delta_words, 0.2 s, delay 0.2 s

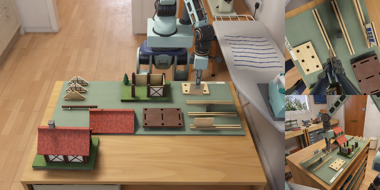R 268 933 1148, 1 100 -3, -13 -2 -99, 3. Base. Camera 1069, 0 66 75, 100 0 0

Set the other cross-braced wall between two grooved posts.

R left 46 up 35 away 6 tipaway 1 cw 31 close 3 B500500500
